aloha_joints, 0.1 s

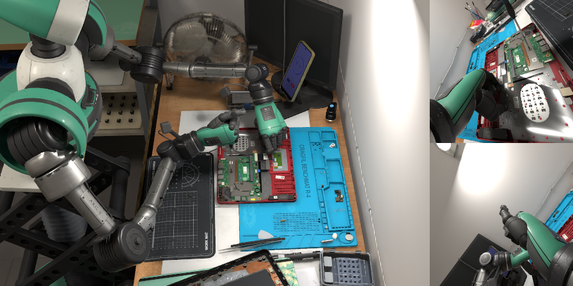R joints 39 27 -78 108 103 62 17, 473 73 215, 54 78 31, 79 -60 13, 0, tips 54 100 77, 23 47 56, 5 45 53, -12 42 46, -29 40 44. L joints 41 23 -29 79 65 -76 -55, 547 112 9, 1 -1 -100, -26 96 -2, 1, tips 18 -35 107, 18 -59 107, 6 -43 74, -10 -40 66, -22 -39 60. Torso joints 225. Base. Camera 439 -1183 1246, -2 73 -68, 100 -3 -6
[0.721, 0.407, -0.510, 1.373, 1.127, -1.324, -0.957, 0.01, 0.018, -0.035, 0.107, 0.018, -0.059, 0.107, 0.006, -0.043, 0.074, -0.010, -0.040, 0.066, -0.022, -0.039, 0.060, 0.680, 0.469, -1.366, 1.886, 1.792, 1.090, 0.301, 0.00, 0.054, 0.100, 0.077, 0.023, 0.047, 0.056, 0.005, 0.045, 0.053, -0.012, 0.042, 0.046, -0.029, 0.040, 0.044, 0.225, 0.000, 0.000, 0.000]

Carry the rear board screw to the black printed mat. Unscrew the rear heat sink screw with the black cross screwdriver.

[0.724, 0.401, -0.519, 1.354, 1.119, -1.322, -0.962, 0.01, 0.018, -0.035, 0.106, 0.017, -0.059, 0.108, 0.006, -0.043, 0.074, -0.010, -0.040, 0.066, -0.021, -0.039, 0.060, 0.703, 0.512, -1.387, 1.878, 1.753, 1.019, 0.420, 0.00, 0.055, 0.100, 0.077, 0.023, 0.049, 0.055, 0.005, 0.047, 0.052, -0.013, 0.044, 0.045, -0.030, 0.041, 0.042, 0.224, 0.000, 0.000, 0.000]
